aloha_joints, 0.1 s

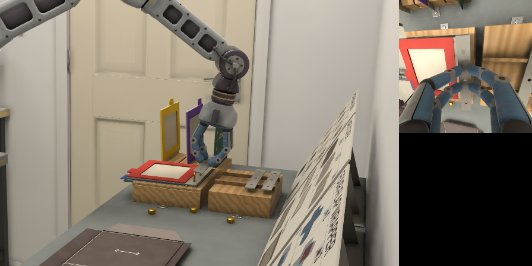R joints 63 54 73 5 64 24, 570 -569 921, 0 19 -98, 1 -98 -19, 8, tips 19 -12 145, 18 12 146, -18 13 145, -18 -14 146. Torso joints 461. Camera -889 -939 1304, 94 26 -21, 27 -96 4
[1.101, 0.937, 1.269, 0.094, 1.110, 0.413, 0.07, 0.019, -0.012, 0.145, 0.018, 0.012, 0.146, -0.018, 0.013, 0.145, -0.018, -0.014, 0.146, 0.461]

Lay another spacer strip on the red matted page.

[1.097, 0.926, 1.295, 0.095, 1.095, 0.414, 0.00, 0.019, -0.007, 0.143, 0.018, 0.001, 0.141, -0.018, 0.004, 0.142, -0.018, -0.002, 0.141, 0.461]
